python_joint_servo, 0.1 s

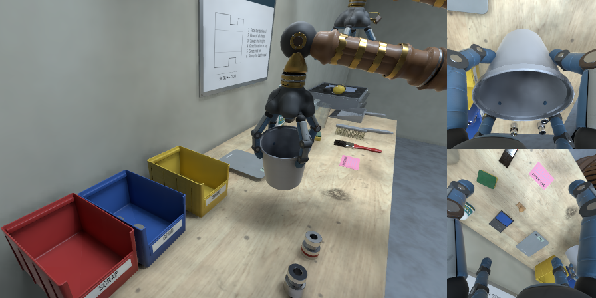R joints -7 105 82 88 75 98 7, 604 -635 439, 0 0 -100, 0 100 0, 195, tips 0 -110 179, 109 0 179, 0 109 179, -109 0 179. L joints -77 78 82 98 -79 -100 32, 615 -93 215, -2 -1 -100, -63 -77 2, 126, tips 0 74 179, 71 2 179, 1 -71 179, -73 4 179. Torso joints 454. Camera 420 502 498, 51 -75 -43, -82 -57 3
right.servo_j([-0.117, 1.839, 1.431, 1.535, 1.307, 1.715, 0.115])
right.gripper.move(0.195)
right.move_thumb(0.000, -0.110, 0.179)
right.move_index(0.109, 0.000, 0.179)
right.move_middle(0.000, 0.109, 0.179)
right.move_ring(-0.109, 0.000, 0.179)
left.servo_j([-1.352, 1.360, 1.438, 1.704, -1.375, -1.750, 0.562])
left.gripper.move(0.126)
left.move_thumb(0.000, 0.074, 0.179)
left.move_index(0.071, 0.002, 0.179)
left.move_middle(0.001, -0.071, 0.179)
left.move_ring(-0.073, 0.004, 0.179)
torso.move(0.454)

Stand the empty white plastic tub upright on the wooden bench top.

right.servo_j([-0.118, 1.839, 1.430, 1.534, 1.307, 1.715, 0.116])
left.servo_j([-1.409, 1.311, 1.446, 1.628, -1.470, -1.704, 0.655])
left.gripper.move(0.111)
left.move_thumb(0.001, 0.050, 0.175)
left.move_index(0.036, 0.014, 0.171)
left.move_middle(0.001, -0.056, 0.177)
left.move_ring(-0.052, 0.006, 0.177)
